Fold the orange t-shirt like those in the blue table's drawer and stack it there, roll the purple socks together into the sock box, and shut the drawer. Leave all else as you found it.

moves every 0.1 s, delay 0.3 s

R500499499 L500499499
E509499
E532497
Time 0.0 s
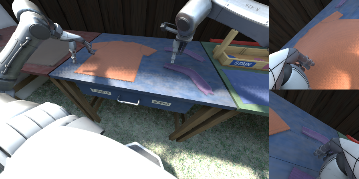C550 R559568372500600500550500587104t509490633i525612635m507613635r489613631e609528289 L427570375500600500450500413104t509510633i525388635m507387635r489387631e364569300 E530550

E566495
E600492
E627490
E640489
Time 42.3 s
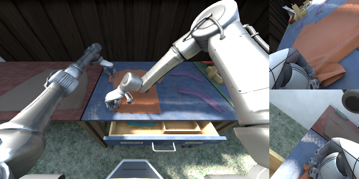C545 R470621331498600500400498501000t519553630i528561635m505561634r489557631e562516331 L449621416501600500400502490000t519450630i519436635m505441634r489443631e417570331 E500545

Rt503527485i493476489 Lt503472484r500501500
Rt503527484r500499500 Lt503472484
Rt503527484m500487494r500498500 Lt503472484i497524489
Rt503527484i493475488 Lt503472484i498525489
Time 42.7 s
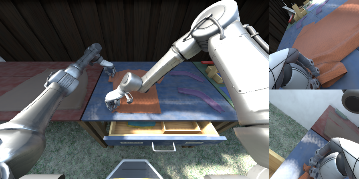C545 R470621331498600500400498501000t519553630i528561636m506561635r489556632e563516331 L449621416501600500400501490000t519449630i529439635m505440635r489443631e417570331 E500545

Rt503528484i493474488 Lt503472484
Rt503528483 Lt503471484
Rt503528483 Lt503471483
Rt503528483 Lt503471483
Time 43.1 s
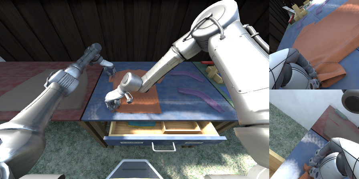C545 R470621332498600500400498501000t519553630i528561636m506561635r489555632e563516331 L449621416502600500400502490000t519449631i521436636m505441635r489444631e417570331 E500545

Rt503528483 Lt503471483m501511494
Rt503528483m500487493 Lt503471483
Rt503528483 Lt503471483
Rt503528483 Lt503471483
Rt503528483r500498499 Lt503471483
Rt503528483 Lt503471483
Rt503528483 Lt503471483
Rt503528483 Lt503471483
Rt503528483 Lt503471483
Rt503528483 Lt503471483
Rt503528483 Lt503471483
Rt503528483 Lt503471483
Rt503528483 Lt503471483
Rt503528483 Lt503471483
Rt503528483 Lt503471483
Rt503528483 Lt503471483
Rt503528483 Lt503471483
Rt503528483 Lt503471483
Rt503528483 Lt503471483
Rt503528483 Lt503471483
Rt503528483 Lt503471483
Rt503528483 Lt503471483
Rt503528483 Lt503471483
Rt503528483 Lt503471483
Rt503528483 Lt503471483
Rt503528483 Lt503471483
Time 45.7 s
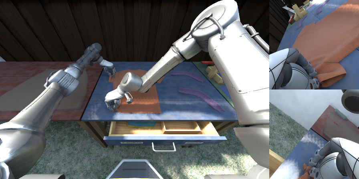C545 R470621332498600500400498501000t519553630i528561636m507561636r489555632e563516331 L449621416502600500400502490000t519449631i522436636m506441635r489444631e417570331 E500545

Rt503528483 Lt503471483
Rt503528483 Lt503471483
Rt503528483 Lt503471483
Rt503528483 Lt503471483
Rt503528483 Lt503471483
Rt503528483 Lt503471483
Rt503528483 Lt503471483
Rt503528483 Lt503471483
Rt503528483 Lt503471483
Rt503528483 Lt503471483
Rt503528483 Lt503471483
Rt503528483 Lt503471483
Rt503528483 Lt503471483
Rt503528483 Lt503471483
Rt503528483 Lt503471483
Rt503528483 Lt503471483
Rt503528483 Lt503471483
Rt503528483 Lt503471483
Rt503528483 Lt503471483
Rt503528483 Lt503471483
Rt503528483 Lt503471483
Rt503528483 Lt503471483
Rt503528483 Lt503471483
Rt503528483 Lt503471483
Rt503528483 Lt503471483
Rt503528483 Lt503471483
Rt503528483 Lt503471483
Rt503528483 Lt503471483
Rt503528483 Lt503471483
Rt503528483 Lt503471483
Rt503528483 Lt503471483
R501501499500500500500t503528483 L501498498t503471483
R502499499500500502500t503528483 L503492498t503471483
R503497499500500503500t503528483 L504486498t503471483
R504495498500500503500t503528483 L507481498t503471483
R503493498500500504500t503528483 L508479497t503471483
R504492499501500504500t503528483 L511477497t503471483
R505492499500500505500t503528483 L514478498t503471483
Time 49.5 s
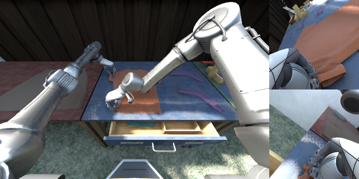C545 R470620331495600500400495501000t519553630i528561636m507561636r489554632e565517331 L450617416501600500400501490000t519449631i522435636m506440635r489444631e417569330 E500545

R506491499500500505500t503528483 L517478498t503471483
R508492499500500505500t503528483 L520479497t503471483i499527488
R508492499500500505500t503528483 L523479497t503471483e510488505
R508492498500500505500t503528483 L525481497t503471483
